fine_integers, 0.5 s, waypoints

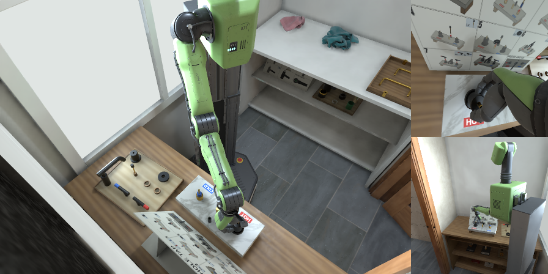R 583 -174 117, 4 56 -82, -8 -82 -57, 41, tips 14 15 125, 24 70 125, 7 72 125, -10 43 56. Camera 915 -379 1160, -59 18 -79, 33 94 -3
58290,-17403,11683,-25373,1159,-164,4133,1394,1473,12465,2419,7013,12547,663,7199,12478,-982,4273,5649

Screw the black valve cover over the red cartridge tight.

58050,-16920,11662,-24678,6783,-1433,2543,2044,4243,11825,2179,5722,12228,624,6027,12112,-982,4324,5595
